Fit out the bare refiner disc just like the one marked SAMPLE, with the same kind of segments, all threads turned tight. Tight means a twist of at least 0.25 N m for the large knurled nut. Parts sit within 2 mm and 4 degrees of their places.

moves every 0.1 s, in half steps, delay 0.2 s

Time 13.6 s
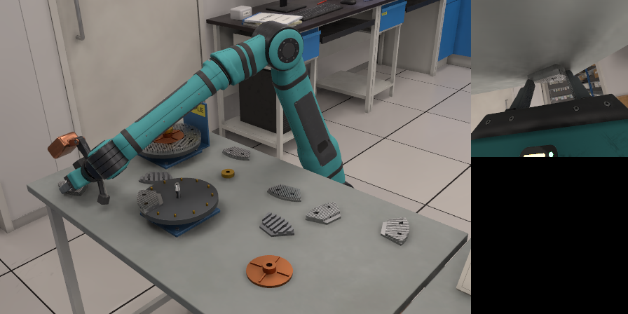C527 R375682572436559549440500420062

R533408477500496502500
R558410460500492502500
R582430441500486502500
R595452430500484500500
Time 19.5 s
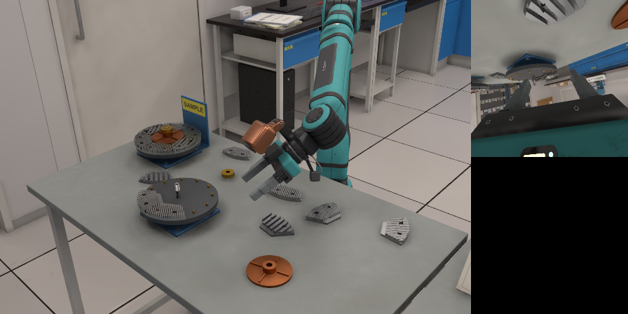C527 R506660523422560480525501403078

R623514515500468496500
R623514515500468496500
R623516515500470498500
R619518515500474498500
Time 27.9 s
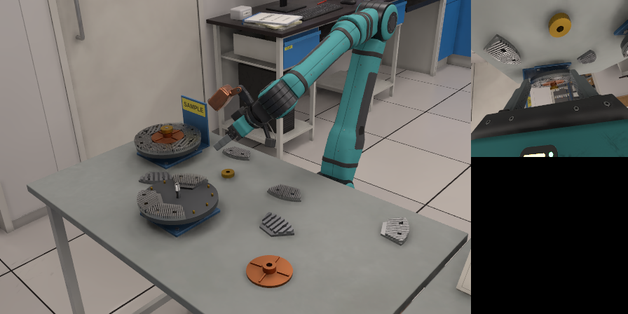C527 R487663598437568537449500414078

R547530578500510498500
R530526549500506498500
R513516525
hold
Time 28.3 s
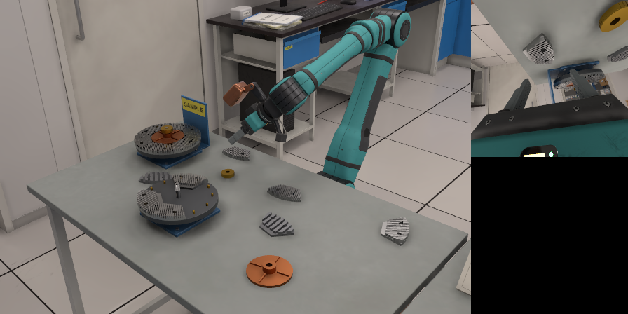C527 R497669613441569541443500418078

hold
R500498498
hold
R494512502
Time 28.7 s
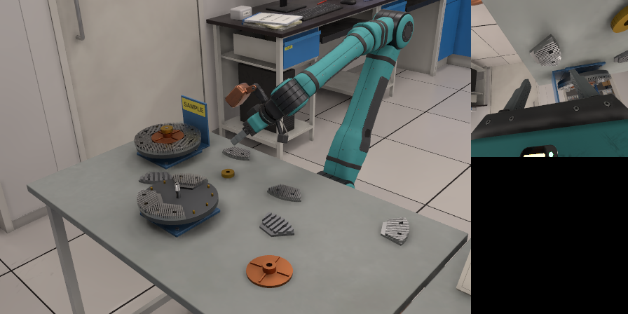C527 R497669614441569541443500418078

R484536507
R478556511
R482560511
R490552508
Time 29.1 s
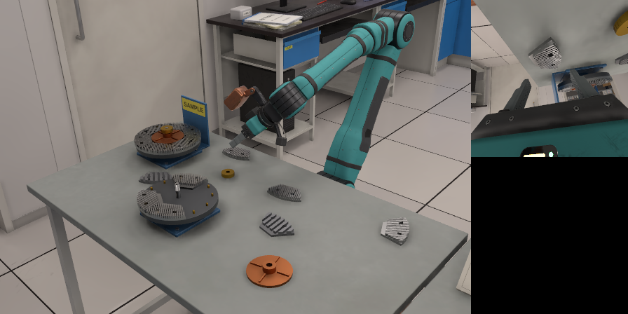C527 R494674615441569541443500418078

R496536504
R498520500
R500508500
hold
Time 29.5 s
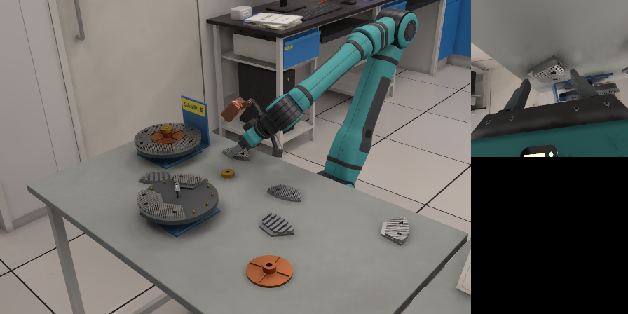C527 R493682616441569541443500418078

hold
R500498500500500500473
hold
hold
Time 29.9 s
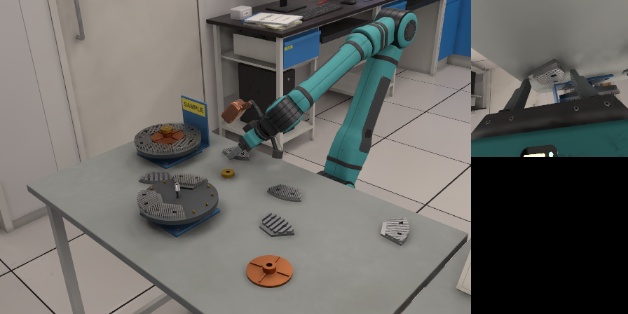C527 R493682616441569541443500418063

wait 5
R498500500
hold
hold
hold
R500470498
R498436494500496500500
R493404478500484500500
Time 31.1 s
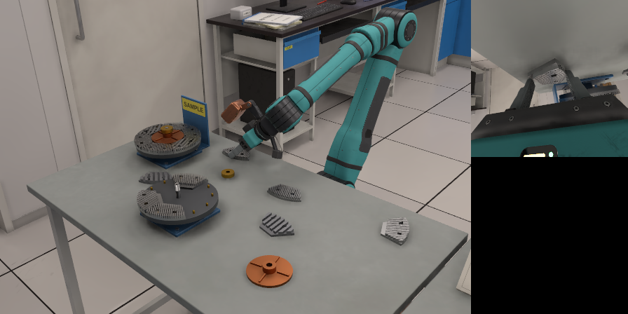C527 R493682616441569541443500418062

R488396457500472500500
R481414433500462502500
R477438417500458502500
R474466405500456502500
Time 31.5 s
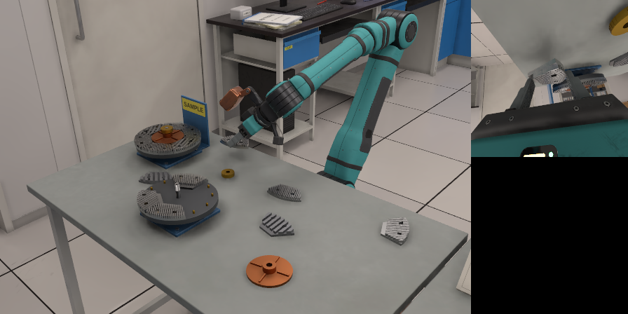C527 R491666611437570534452500412062

R472484399500456500500
R472494397500454500500
R474498397500454500500
R474498395498454500500
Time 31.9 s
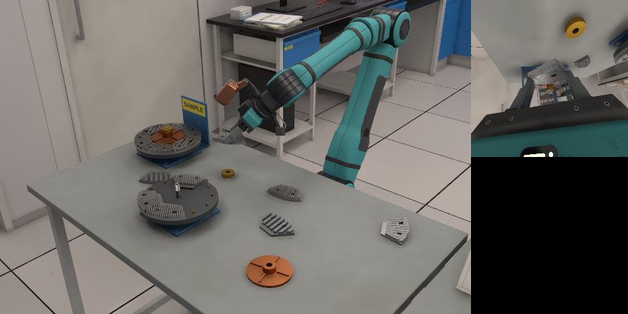C527 R486661594430569517478501403062

R474498395498454500500
R474500395498454500500
R476500397498454502500
R478498397498456500500
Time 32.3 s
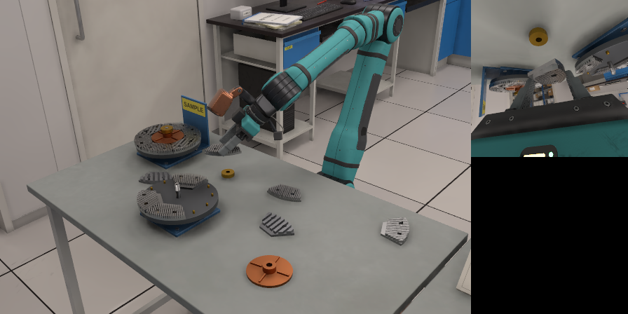C527 R481660575428570496506501400062

R478498397498456500500
R478498397500456500500
R478498397498454502500
R478498399498454500500
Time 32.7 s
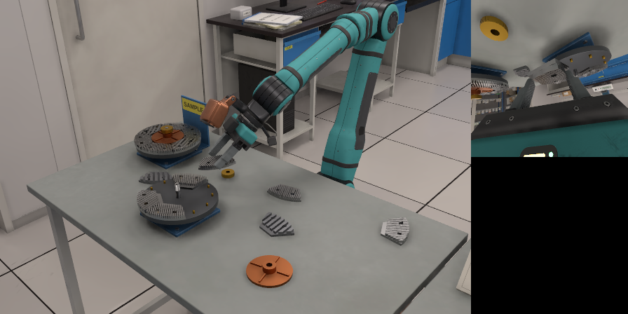C527 R477661556432570476534500406062

R480498397498454500500
R478500393498456500500
R478504391498460500500
R478514405498472500500
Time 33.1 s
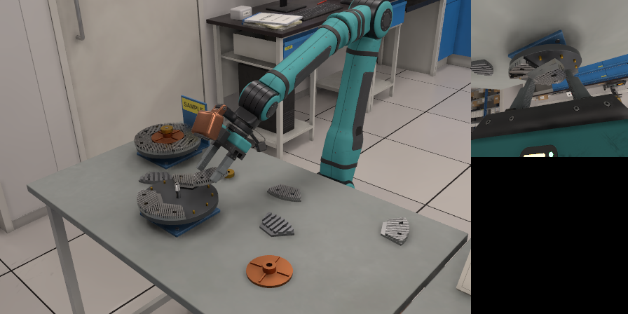C527 R473661537442570458559500419062

R483522425498484500500
R492518460
R499508484
hold
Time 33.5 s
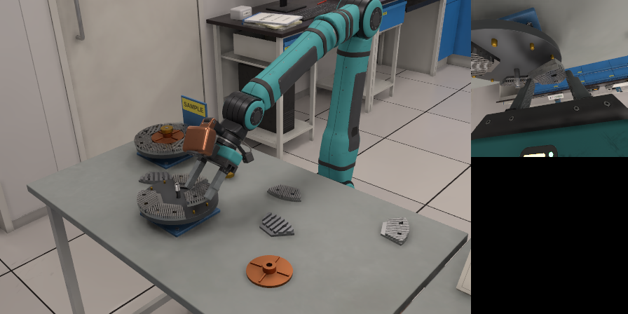C527 R469664520450570449571500430062

hold
hold
R500506504
R500514506
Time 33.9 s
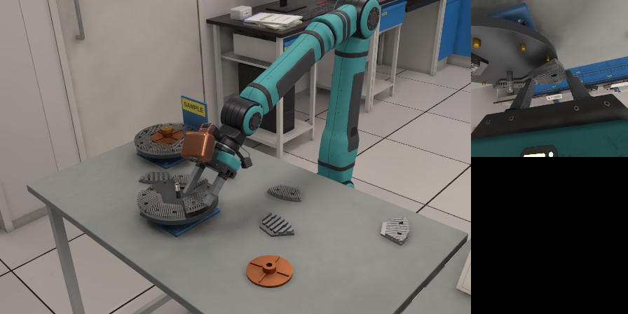C527 R469665519450569448572500430062

R498516508
R498512508
R500514506
R502516504
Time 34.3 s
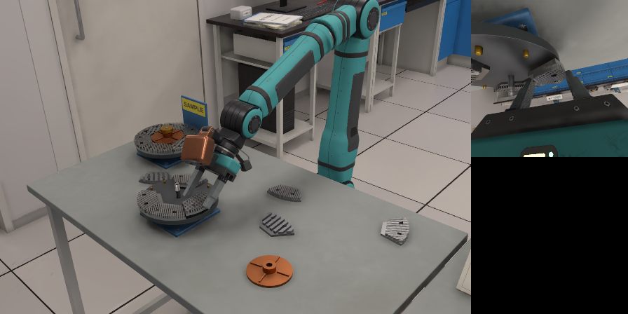C527 R468667520450569448572500430062

R502512502
hold
hold
R500500500500500500510
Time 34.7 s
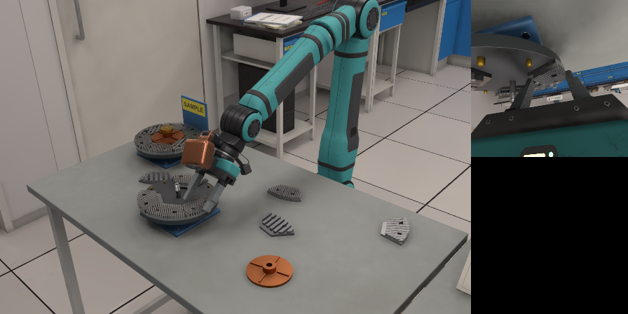C527 R468670520450569448572500430062

hold
hold
R502498502
R504482502
R506452502
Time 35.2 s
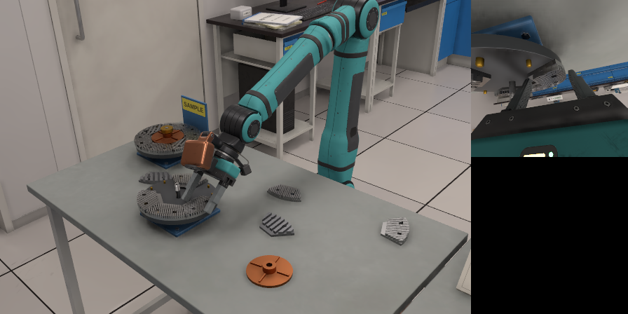C527 R468670520450569448572500430072

R524428499500498502506
R556420496500496502500
R592438494498492502500
R614466493498490502500
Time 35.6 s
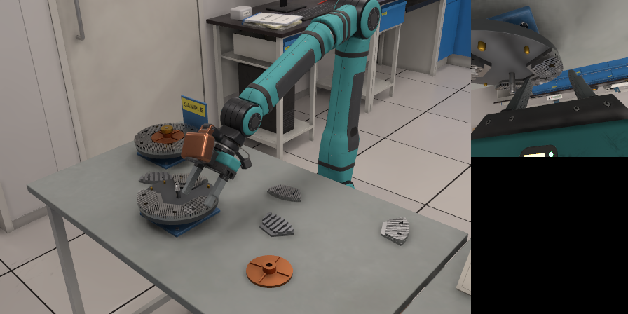C527 R470662520450569448572500431078

R624492493498486502500
R628506491498486502500
R630512491496484500500
R630512491496486500500
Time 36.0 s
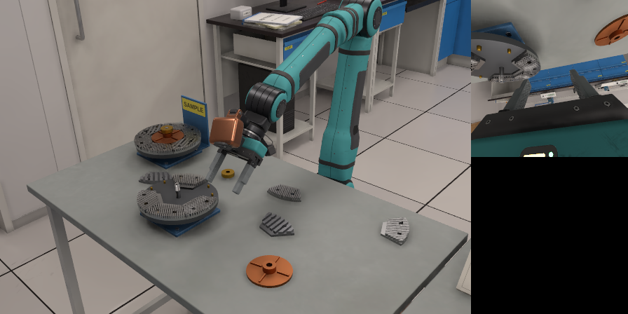C527 R490656518452568444576501435078

R630512491496484500500
R630514491498484502500
R630514491498484502500
R630514491498486500500
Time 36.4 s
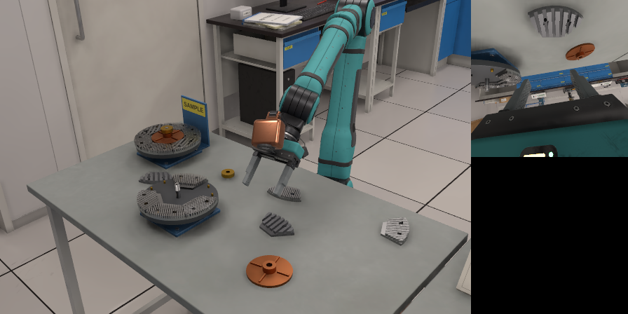C527 R514658516457566439582500442078

R631512489496486500500
R632512491496484500500
R632514491496484500500
R632512491496484500500
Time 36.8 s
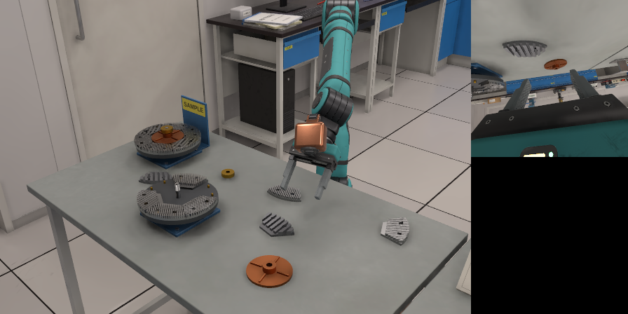C527 R540661514462564434587501450078

R633514489498484500500
R633514489498484500500
R633516489498486500500
R630518491498488500500
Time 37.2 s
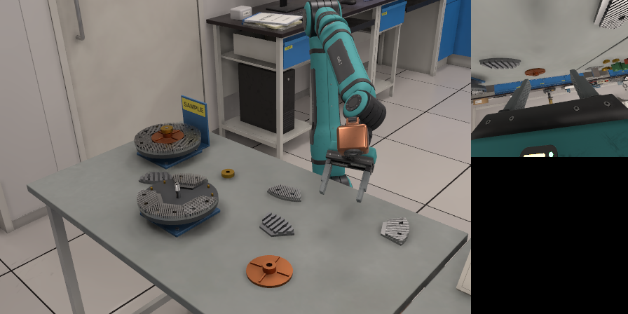C527 R560663512467563430591501458078

R618522493498490500500
R598528494
R566526497
R534516497
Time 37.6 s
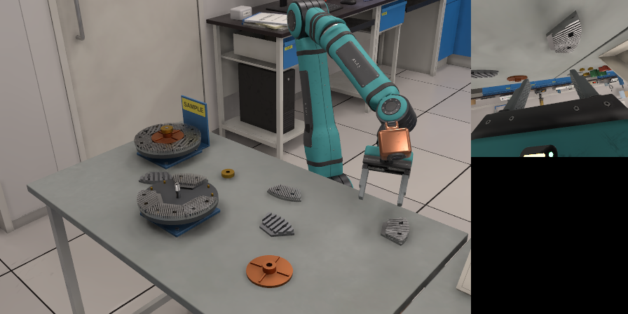C527 R583666511471561427593501464078

R512504500500498498500
hold
hold
hold
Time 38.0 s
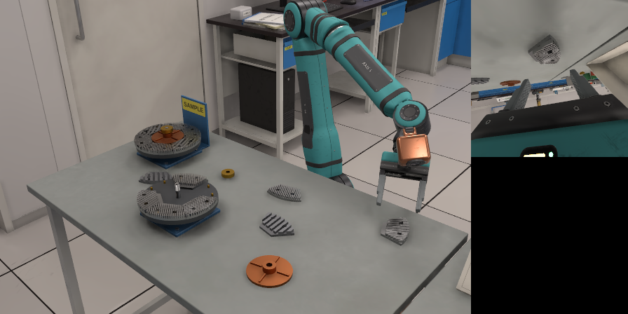C527 R589669510472562426593500465078

hold
hold
R502498502
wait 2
R496522490
R493544478500498500500
R491562474
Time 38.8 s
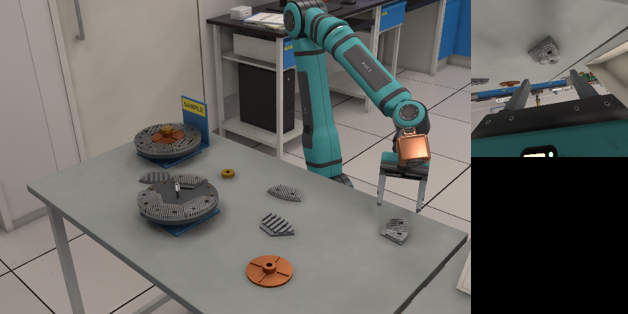C527 R589669510472562426594500465078

R493558482
R496544494
R498526500
R500512502
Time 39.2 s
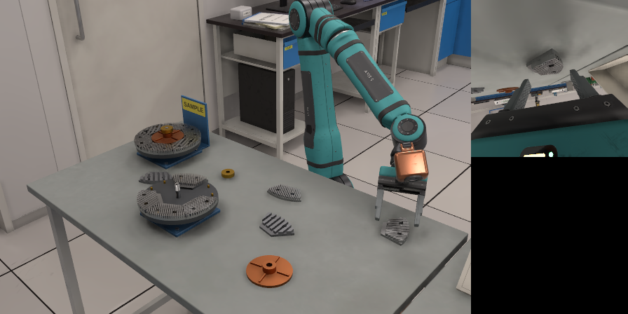C527 R587680506473562426594500466078

hold
hold
R500498502500500500473
hold
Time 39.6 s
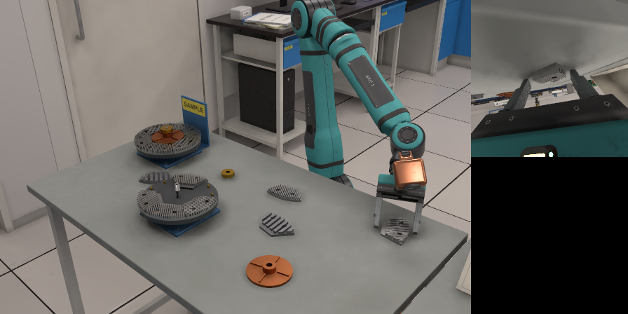C527 R587682506473562426594500466078

hold
hold
hold
hold
